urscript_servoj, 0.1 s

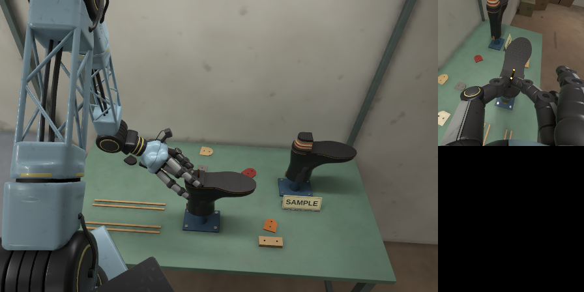R joints 34 47 3 126 -88 55 -104, 375 -451 314, -39 -70 -60, -90 43 7, 0, tips 0 -13 175, 30 98 176, 0 10 177, -30 98 176. Torso joints 781. Base. Camera -291 -71 1151, 58 -44 -69, -58 -82 4
servoj([0.5936, 0.8185, 0.0526, 2.1999, -1.5396, 0.9671, -1.8091])
rq_move(255)
set_thumb([0.000, -0.013, 0.175])
set_index([0.030, 0.098, 0.176])
set_middle([0.000, 0.010, 0.177])
set_ring([-0.030, 0.098, 0.176])
set_torso([0.781])
set_base([0.000, 0.000, 0.0000])

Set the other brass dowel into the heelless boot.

servoj([0.5931, 0.8225, 0.0518, 2.1982, -1.5412, 0.9663, -1.8062])
set_thumb([0.000, 0.001, 0.168])
set_index([0.030, 0.099, 0.175])
set_middle([0.000, -0.013, 0.165])
set_ring([-0.030, 0.099, 0.175])
set_base([0.000, 0.000, 0.0002])
